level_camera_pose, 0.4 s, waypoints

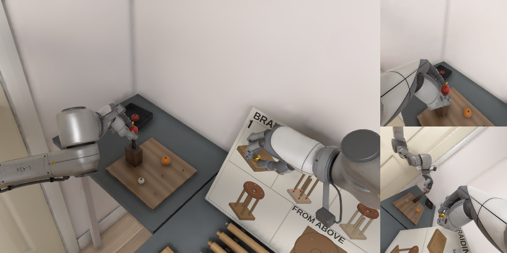R 194 467 432, -17 85 50, -74 -45 51, 8, tips 17 39 134, 25 64 135, 7 63 135, -11 47 60. L -106 591 624, 59 77 26, 40 0 -92, 19, tips 15 -27 134, 17 -76 135, 7 -48 70, -11 -46 62. Base. Camera 737, 7 67 74, 99 -10 0
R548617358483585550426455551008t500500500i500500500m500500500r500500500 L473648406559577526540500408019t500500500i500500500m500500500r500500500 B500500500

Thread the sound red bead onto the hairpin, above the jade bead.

R549617358482585550426455550000t501507498i500495498m500498499r500499500 L472647405559577526540500408021t500503500i500498500m499501510r500502509
